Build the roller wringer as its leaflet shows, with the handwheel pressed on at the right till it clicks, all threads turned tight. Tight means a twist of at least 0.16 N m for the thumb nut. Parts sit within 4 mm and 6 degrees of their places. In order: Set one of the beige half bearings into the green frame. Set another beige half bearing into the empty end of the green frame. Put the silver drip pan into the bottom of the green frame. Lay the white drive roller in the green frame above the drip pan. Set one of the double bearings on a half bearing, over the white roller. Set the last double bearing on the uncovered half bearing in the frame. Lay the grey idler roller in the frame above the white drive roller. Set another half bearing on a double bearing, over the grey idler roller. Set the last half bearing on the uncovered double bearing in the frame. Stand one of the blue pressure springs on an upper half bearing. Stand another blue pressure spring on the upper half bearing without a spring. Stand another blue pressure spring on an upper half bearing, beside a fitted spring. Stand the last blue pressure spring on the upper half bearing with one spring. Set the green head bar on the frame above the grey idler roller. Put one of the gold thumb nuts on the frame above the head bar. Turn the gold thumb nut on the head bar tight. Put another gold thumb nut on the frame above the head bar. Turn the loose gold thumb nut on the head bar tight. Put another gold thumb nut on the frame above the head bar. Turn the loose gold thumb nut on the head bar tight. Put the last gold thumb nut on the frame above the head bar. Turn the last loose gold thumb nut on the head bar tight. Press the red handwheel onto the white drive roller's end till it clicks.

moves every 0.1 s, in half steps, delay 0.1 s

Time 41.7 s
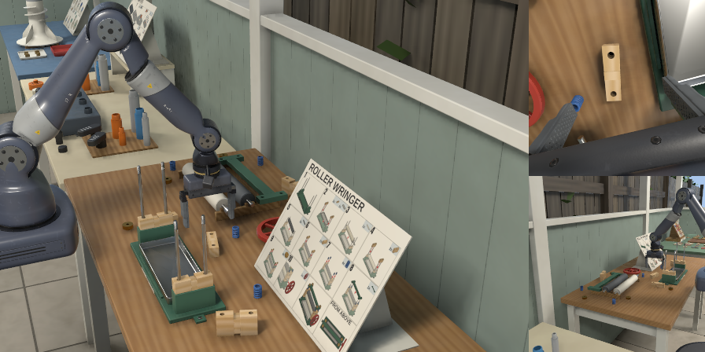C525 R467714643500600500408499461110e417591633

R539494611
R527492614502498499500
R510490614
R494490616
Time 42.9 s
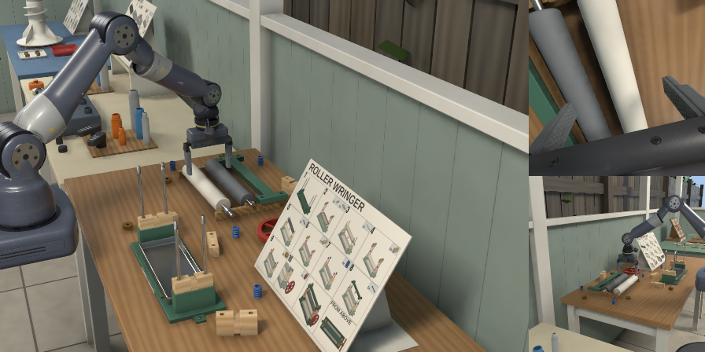C525 R457709711500600500409500458110e408600666

R486496514
hold
hold
hold
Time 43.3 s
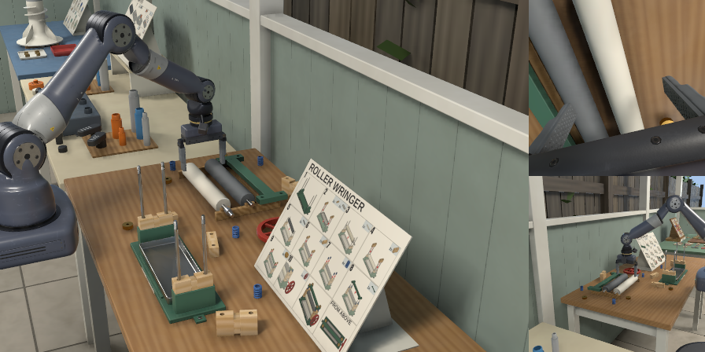C525 R455708714500600500410500457110e407600667

hold
hold
R500498496
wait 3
R499510498500502500460
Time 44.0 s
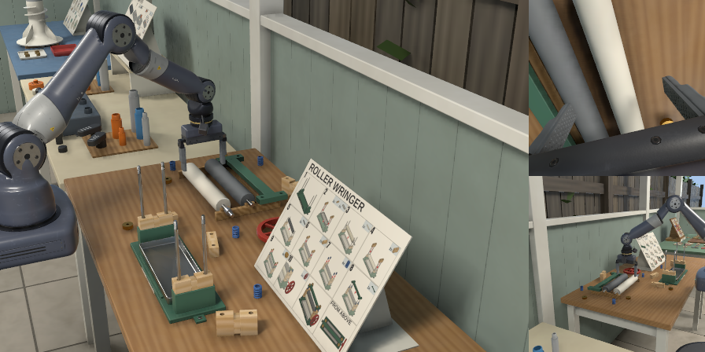C525 R455708714500600500410500457110e407600667

R499522498500502500460
R499530498500500500460
R499530498502500499462
R499532498
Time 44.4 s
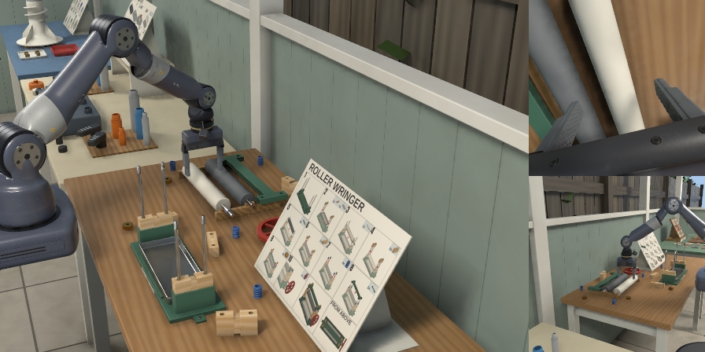C525 R455715714500600500409500458082e409603668

R499536496
R499538498500502500500
R499540496
R499536498
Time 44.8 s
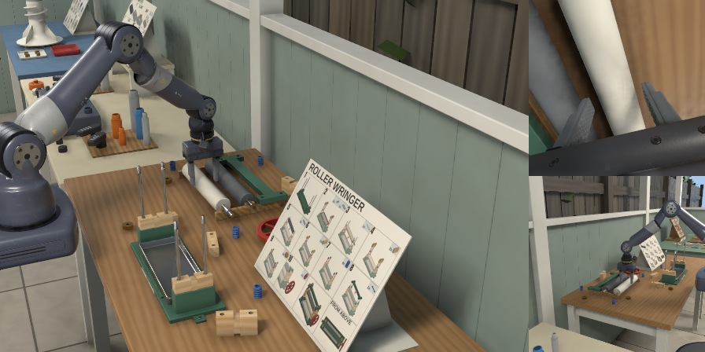C525 R455723714500600500409500459062e411608671

R499528496
R499514498
hold
hold
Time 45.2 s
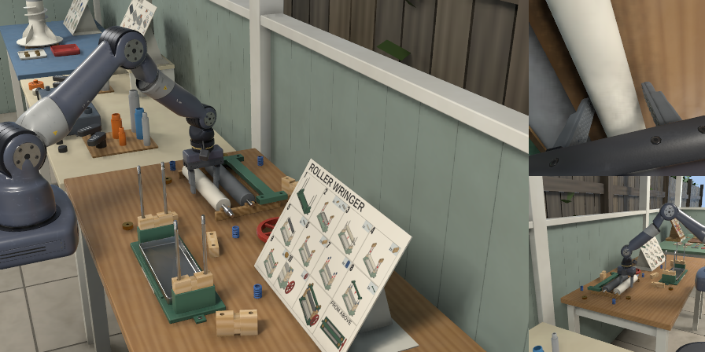C525 R455728714500600500409500459062e412611672

hold
R499498498500500500460
R499498498500500500460
R497498497500500500460
R497498497500500500460
R497498497500500500460
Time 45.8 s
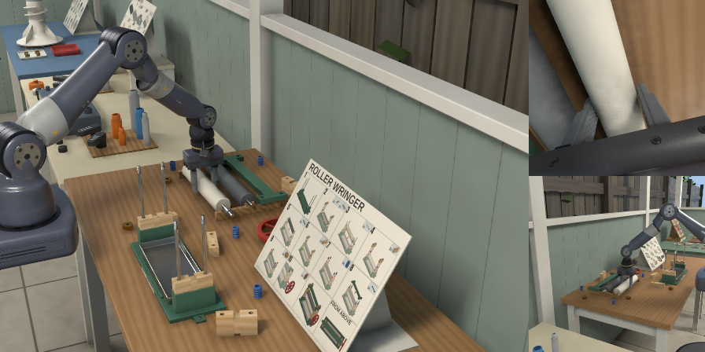C525 R455728714500600500409500459047e412610672

R497498497500500500490
R497490497500500500490
R499474496500500500490
R500446494
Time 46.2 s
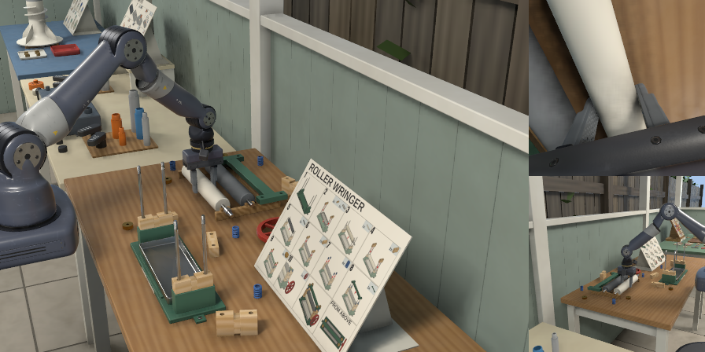C525 R455726714500600500409500459047e412609671

R501422485
R500404466
R496406439
R493408421
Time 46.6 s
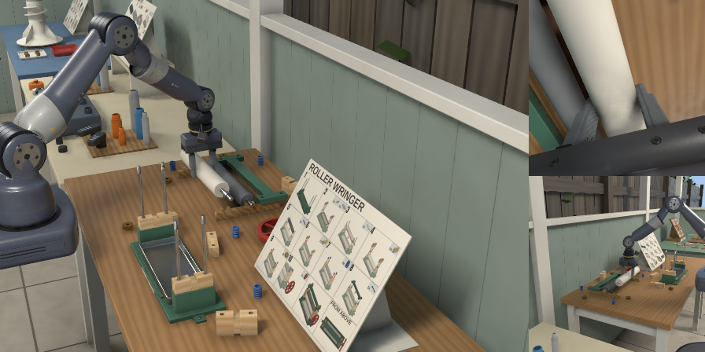C525 R454708706501600500409501459047e406596662

R493414415
R494414412
R494416412
R493418410
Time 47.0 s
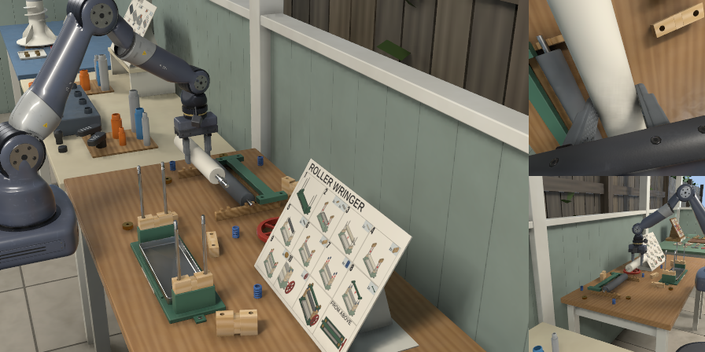C525 R453691688501600500409501459047e398582648

R492418409498502501500
R491422405
R492428402
R492436398
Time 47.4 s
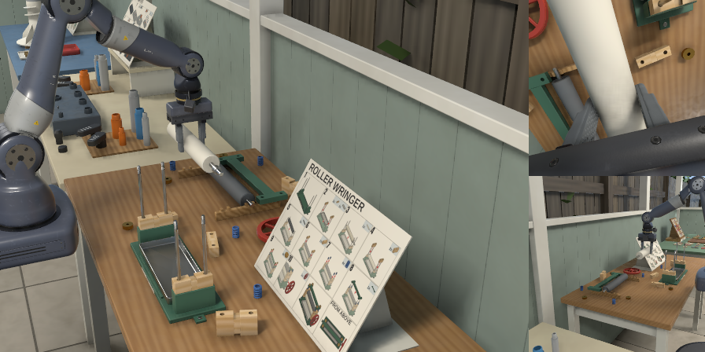C525 R451675667500600500409500459047e388573633

R492444391
R491454388
R490464386500502500500
R491474383
